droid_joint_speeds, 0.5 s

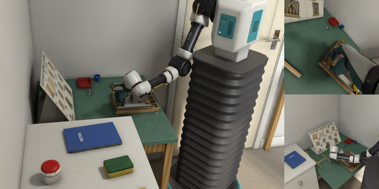R joints 19 2 68 -34 -100 106, 428 -351 60, -1 0 -100, -33 -95 0, 11, tips 6 34 122, 29 60 125, 8 60 124, -10 43 56, -22 41 51. Torso joints 452. Base. Camera 1473 764 978, -64 -59 -49, -70 71 6

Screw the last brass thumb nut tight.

[-0.39, 0.06, 0.53, 0.07, 0.62, -1.05, 0.66, 0.011, -0.035, 0.007, -0.004, 0.021, 0.003, -0.002, 0.030, 0.005, 0.000, -0.005, 0.013, 0.000, -0.001, 0.008, 0.000, 0.000, 0.000, 0.000]
